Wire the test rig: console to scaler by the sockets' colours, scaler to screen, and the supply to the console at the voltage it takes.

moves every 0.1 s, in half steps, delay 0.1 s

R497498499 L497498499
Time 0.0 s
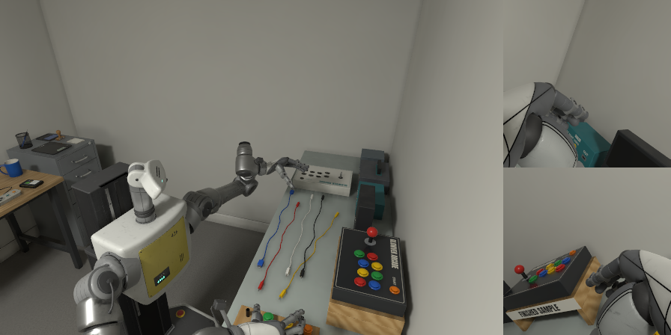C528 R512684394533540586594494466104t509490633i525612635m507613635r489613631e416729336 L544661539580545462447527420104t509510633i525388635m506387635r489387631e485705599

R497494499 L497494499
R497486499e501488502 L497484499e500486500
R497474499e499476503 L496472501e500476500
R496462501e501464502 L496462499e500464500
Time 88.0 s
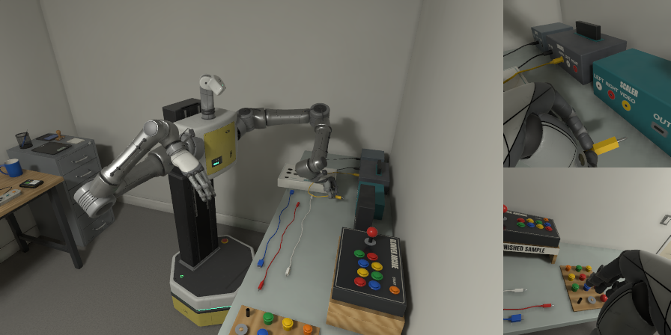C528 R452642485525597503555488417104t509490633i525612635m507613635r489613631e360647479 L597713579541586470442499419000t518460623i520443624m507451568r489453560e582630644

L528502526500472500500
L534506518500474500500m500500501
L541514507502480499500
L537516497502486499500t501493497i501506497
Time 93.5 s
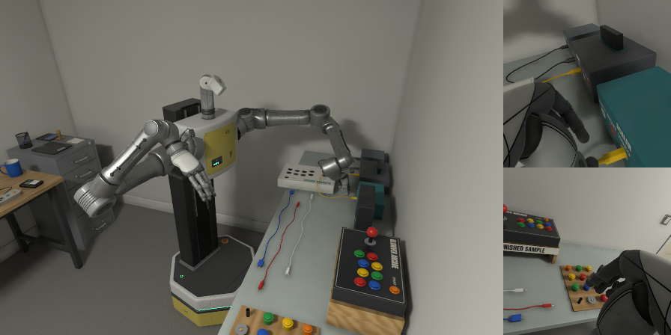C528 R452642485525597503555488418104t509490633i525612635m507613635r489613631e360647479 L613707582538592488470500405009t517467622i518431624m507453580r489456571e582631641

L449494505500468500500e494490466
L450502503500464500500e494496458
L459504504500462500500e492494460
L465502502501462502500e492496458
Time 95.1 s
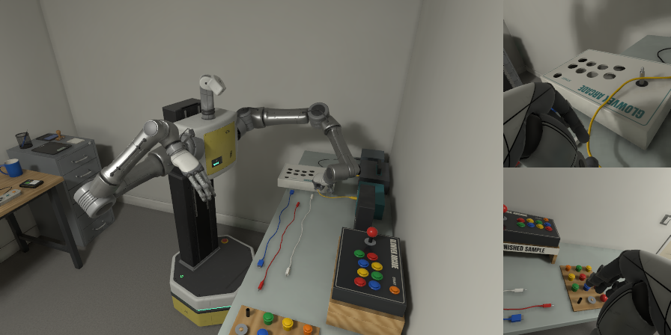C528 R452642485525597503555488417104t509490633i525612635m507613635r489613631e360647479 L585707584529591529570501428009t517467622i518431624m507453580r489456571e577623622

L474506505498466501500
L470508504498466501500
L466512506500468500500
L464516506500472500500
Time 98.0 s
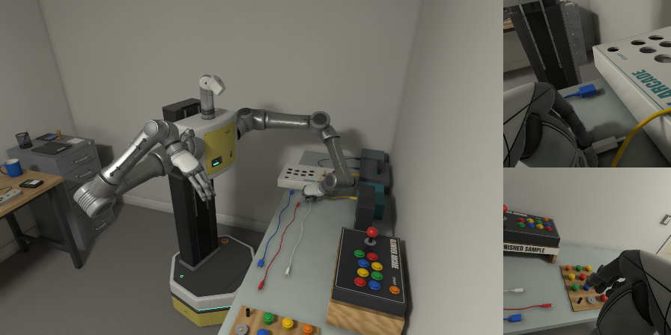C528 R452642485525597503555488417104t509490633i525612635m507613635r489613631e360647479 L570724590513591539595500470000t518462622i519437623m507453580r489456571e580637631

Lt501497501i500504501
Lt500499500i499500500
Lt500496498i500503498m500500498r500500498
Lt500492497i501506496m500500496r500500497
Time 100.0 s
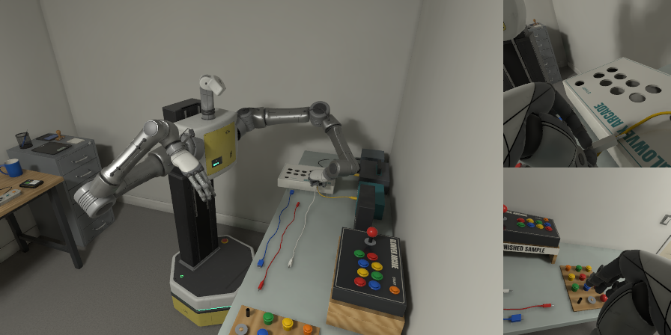C528 R452642485525597503555489417104t509490633i525612635m507613635r489613631e360647478 L580706598518590539585506448000t518458622i519440623m507452569r489454562e580625634

L546490541508536506500t501491496i502508496
L546498541508536506500t501490496i502509496e495478491
L546500539508536506500t501490496e492470484
L545498537508538506500t500493497i500507497
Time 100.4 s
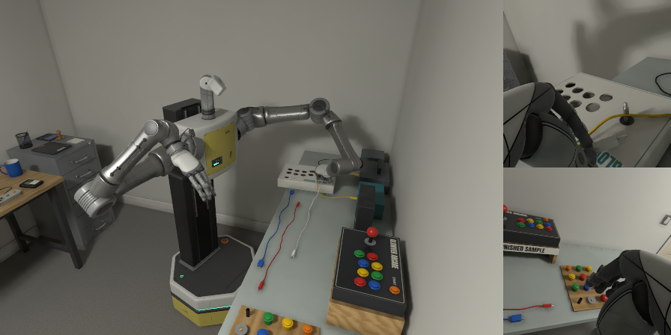C528 R452642485525597503555488418104t509490633i525612635m507613635r489613631e360647478 L591705606524589538568513427000t518457622i520441623m507451568r489453561e579620635

L544498540508538506500t500496498i499504498m500501502r500501501
L544500542508536506500i500504498m500501503r500501503
L546500539508536504500
L546500539508538504500m500500503r500501503
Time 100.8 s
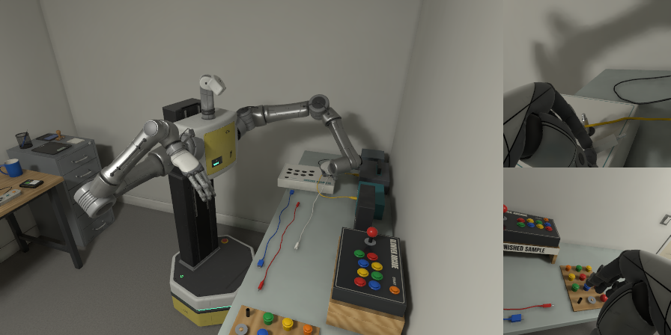C528 R452642485525597503555489418104t509490633i525612635m507613635r489613631e360647479 L601704614529589536545520413000t518458622i519441623m507452570r489454563e579616636

L546500539508538506500
L546500539506536506500
L544500540506536506500
L544498540508534506500e500492530
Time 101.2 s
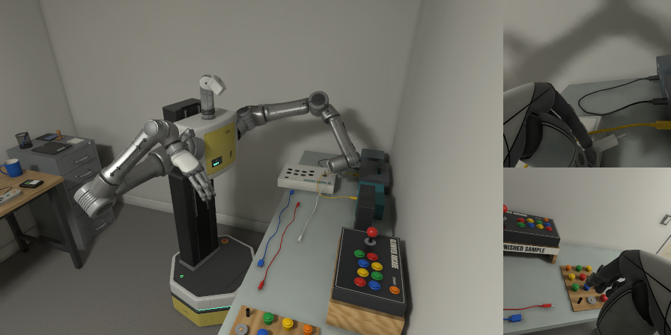C528 R452642485525597503555489418104t509490633i525612635m507613635r489613631e360647479 L611705622535588531519526405000t518458622i519441623m507452572r489455565e579613640

L541498537506534504500
L540500535506532504500
L537500533506530504500
L534504530506528504500
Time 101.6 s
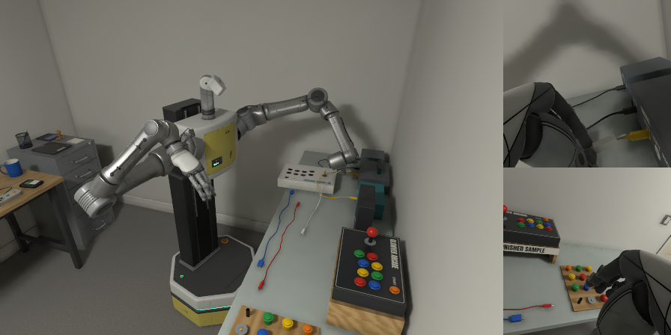C528 R452642485525597503555488418104t509490633i525612635m507613635r489613631e360647478 L621705629538589527494531405000t518458622i519441623m507452572r489455565e579611647

L530514523505526502500
L521530516503522503500e507522513
L514538510503514501500e509532507
L508538506500508500500e509538507
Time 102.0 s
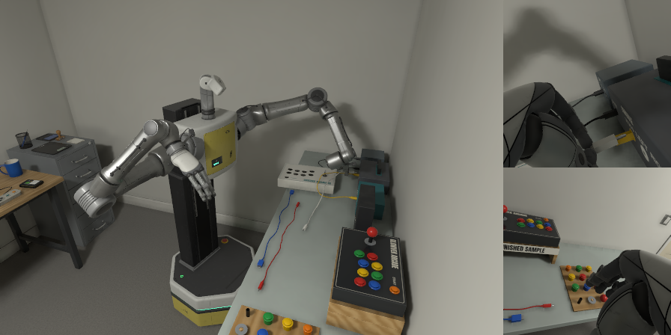C528 R452642485525597503555488418104t509490633i525612635m507613635r489613631e360647479 L626709633540589523476534409000t518458622i519441623m507452572r489455565e579612652

L503534501500506500500m500500501e508538506
L501528502500506500500m499500500
L500518500500504500500m500500499r500500499
L501508502
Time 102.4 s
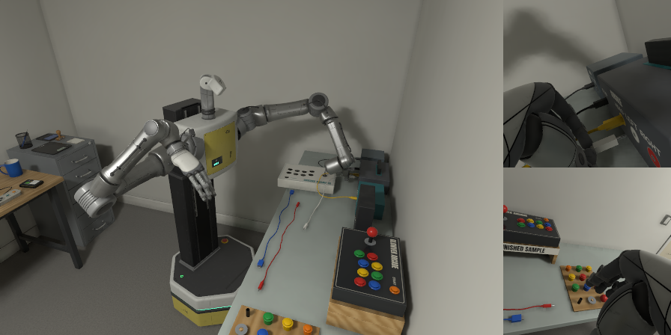C528 R452642485525597503555488418104t509490633i525612635m507613635r489613631e360647478 L628716633540589522472534410000t518458622i519441623m507452573r489455565e580618653

Lm500500498r500500498
hold
hold
L500498500499502498500
L500496500499504496500
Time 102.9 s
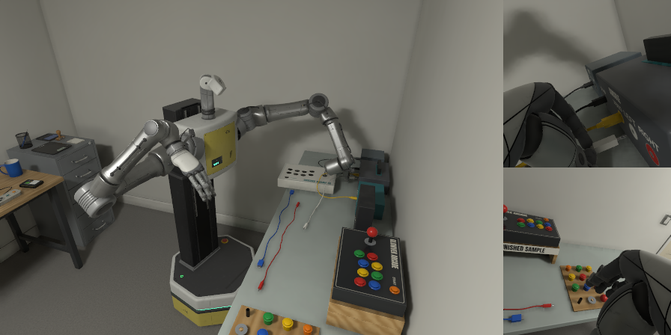C528 R452642485525597503555488418104t509490633i525612635m507613635r489613631e360647479 L628717633540589522472534410000t518458622i519441623m507452571r489455563e581619653

L500496500499504496500
L502496499499504496500
L504496499
L504496499499502498500
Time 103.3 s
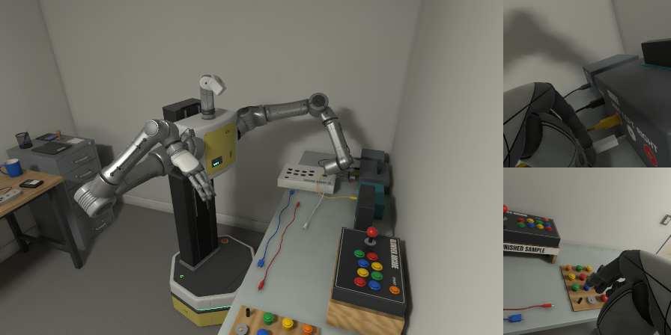C528 R452642485525597503555488418104t509490633i525612635m507613635r489613631e360647479 L628716633543588520470535411000t518458622i519441623m507452570r489455563e580619653

L506498498499502498500
L506498500
L506500500
L506500500
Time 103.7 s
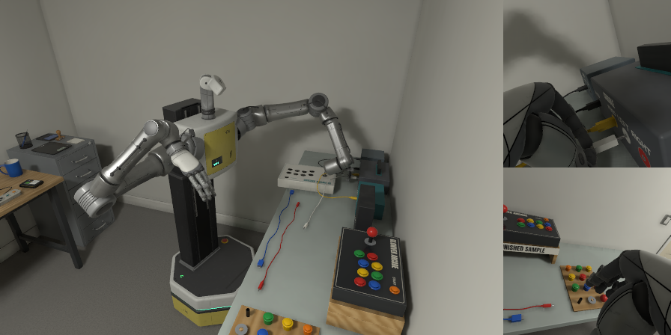C528 R452642485525597503555488418104t509490633i525612635m507613635r489613631e360647479 L630716632544588519470535411000t518458622i519441623m507452570r489455563e580619653

hold
Lr500499500
L500498500
hold
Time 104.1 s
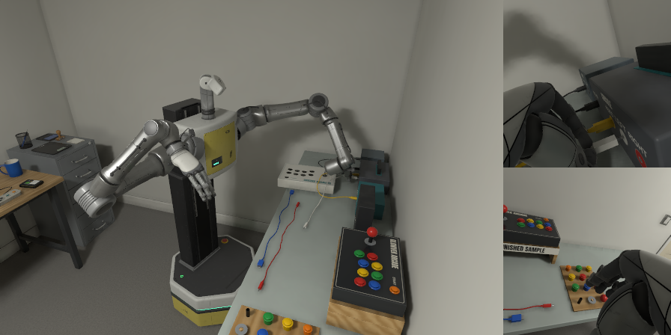C528 R452642485525597503555488418104t509490633i525612635m507613635r489613631e360647479 L631716632544588519470535411000t518458622i519441623m507452570r489455563e580619653

Lm500500501r500500501
L506498500m500500502r500501501
L510498499r500501502
L511498496m500500502
